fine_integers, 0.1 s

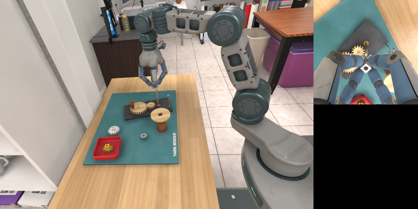R 506 -326 170, 0 0 -100, -21 98 0, 21, tips 0 -20 157, 20 0 158, 0 20 158, -20 0 158. Base. Camera 414 386 607, 10 -78 -62, -99 -5 -10
50610,-32632,17004,-3311,31237,-2,2081,0,-1952,15747,1987,0,15758,0,2028,15795,-2002,0,15758,0,0,0

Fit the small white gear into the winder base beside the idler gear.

50053,-33232,16393,-3385,31269,-20,549,0,-1253,15430,888,0,15243,0,825,15200,-904,0,15243,-1,0,4
